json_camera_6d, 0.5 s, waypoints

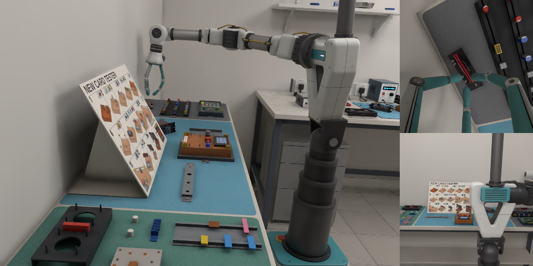R -249 -202 1646, -17 94 28, 59 33 -74, 22, tips 0 -17 199, 16 9 200, -15 9 200. Base. Camera 398, 6 -95 -31
{"arm": {"position": [-0.249, -0.202, 1.646], "rotation": [0.787, -0.038, 0.616, 0.592, 0.328, -0.736], "gripper": 0.022, "thumb": [0.000, -0.017, 0.199], "index": [0.016, 0.009, 0.200], "middle": [-0.015, 0.009, 0.200]}, "base": [0.000, 0.000, 0.000]}

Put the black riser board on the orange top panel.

{"arm": {"position": [-0.261, -0.152, 1.662], "rotation": [0.776, -0.033, 0.630, 0.603, 0.336, -0.724], "gripper": 0.022, "thumb": [0.000, -0.018, 0.199], "index": [0.015, 0.009, 0.200], "middle": [-0.015, 0.009, 0.200]}, "base": [0.000, 0.000, 0.000]}
